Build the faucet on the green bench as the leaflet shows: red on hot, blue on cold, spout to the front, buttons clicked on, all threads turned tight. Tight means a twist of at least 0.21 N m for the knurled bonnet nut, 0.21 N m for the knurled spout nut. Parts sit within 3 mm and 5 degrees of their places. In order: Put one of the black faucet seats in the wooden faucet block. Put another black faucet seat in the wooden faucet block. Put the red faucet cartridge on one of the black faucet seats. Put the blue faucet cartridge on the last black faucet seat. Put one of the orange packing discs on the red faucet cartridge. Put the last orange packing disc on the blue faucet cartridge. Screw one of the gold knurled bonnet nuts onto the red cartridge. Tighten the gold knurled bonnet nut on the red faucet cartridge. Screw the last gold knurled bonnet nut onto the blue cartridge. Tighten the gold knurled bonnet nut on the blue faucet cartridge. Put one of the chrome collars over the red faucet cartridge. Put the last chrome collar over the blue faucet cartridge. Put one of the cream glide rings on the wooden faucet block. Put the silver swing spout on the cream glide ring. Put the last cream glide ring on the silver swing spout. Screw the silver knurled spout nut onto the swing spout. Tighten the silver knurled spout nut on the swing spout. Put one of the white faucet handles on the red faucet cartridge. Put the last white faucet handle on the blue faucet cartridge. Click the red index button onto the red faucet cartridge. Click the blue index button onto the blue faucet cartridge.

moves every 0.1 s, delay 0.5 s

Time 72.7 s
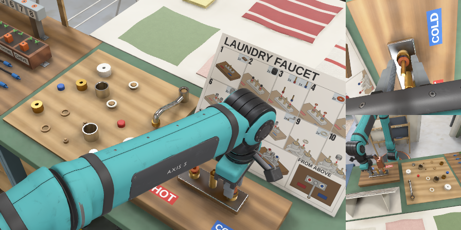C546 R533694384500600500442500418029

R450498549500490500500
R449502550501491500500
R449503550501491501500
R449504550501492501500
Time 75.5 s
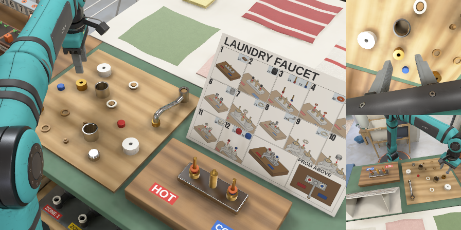C546 R433691486500600499497499400043

hold
hold
hold
hold
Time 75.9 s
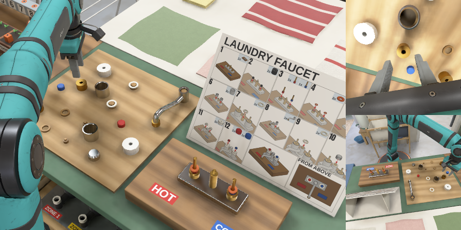C546 R430698489500600499497499400043

R501498498
R502498498
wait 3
R500507499
R500516499
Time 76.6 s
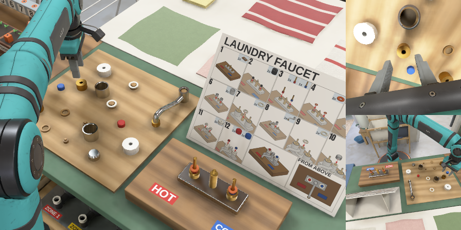C546 R430698489500600500497500400043

R500527498
R500533498
R501531498
R501526499
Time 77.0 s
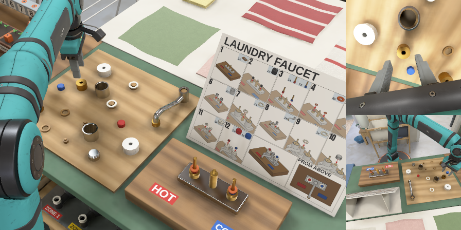C546 R431698489500600500497500400043

R501516499
R500509499
hold
hold
